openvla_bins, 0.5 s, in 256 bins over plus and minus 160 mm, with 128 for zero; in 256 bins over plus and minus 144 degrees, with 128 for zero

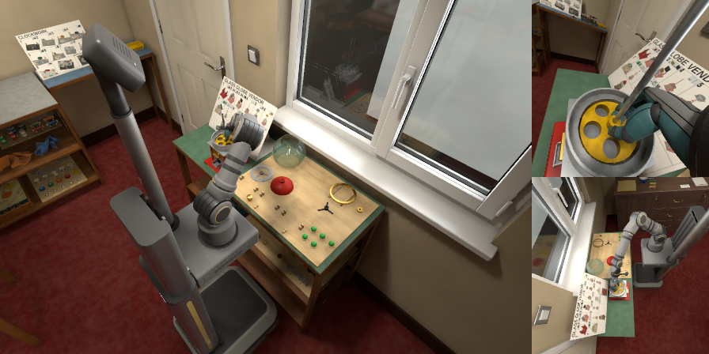R -194 -189 1476, -35 65 68, -4 -73 68, 11, tips 10 25 104, 19 49 105, 5 49 104. Base. Camera 1920, 0 -68 -74

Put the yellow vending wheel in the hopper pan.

128 128 128 128 130 130 0 129 128 128 128 128 128 128 128 128 128 128 128
